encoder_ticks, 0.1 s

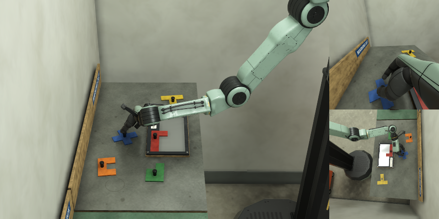R joints -15 33 54 -50 -82 139, 767 -9 60, 58 -17 -80, -28 -96 0, 15, tips 20 32 149, 20 80 151, 8 52 89, -13 48 79. Torso joints 739. Camera 586 1726 1344, 1 -82 -57, -100 -1 0
1879,2427,2661,1474,1110,3628,15,20,32,149,20,80,151,8,52,89,-13,48,79,739

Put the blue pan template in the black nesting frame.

1880,2429,2650,1473,1122,3632,15,20,32,149,20,80,150,8,52,89,-14,49,80,739
